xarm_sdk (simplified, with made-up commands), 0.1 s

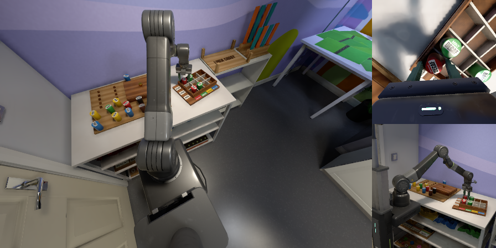R 605 -368 69, 4 -3 -100, -55 -84 0, 58. Base. Camera -107 -32 720, 46 -23 -86, -44 -90 0
arm.set_servo_cartesian([604.7, -367.7, 68.9, 180.0, -2.7, -33.2])
arm.set_gripper_position(449)
base.move(0.0, 0.0, 0.0)

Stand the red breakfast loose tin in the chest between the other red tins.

arm.set_servo_cartesian([605.3, -367.3, 75.7, 180.0, -2.7, -33.2])
